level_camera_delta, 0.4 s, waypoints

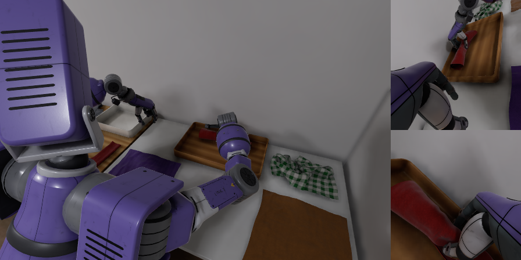R 126 658 786, 4 100 9, 19 -10 98, 14, tips 18 25 125, 21 57 125, 4 51 128, -13 49 122. L -232 536 765, 0 100 0, -96 0 -27, 21, tips 15 -21 124, 15 -72 125, 6 -44 74, -10 -40 66. Base. Camera 1468, -2 61 79, 100 3 0

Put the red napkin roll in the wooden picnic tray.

R502502504509500496486t498518496i499493497m501491496r500499500 L501500500500500500499t500500500i500500500m500500500r500500500 B500500500
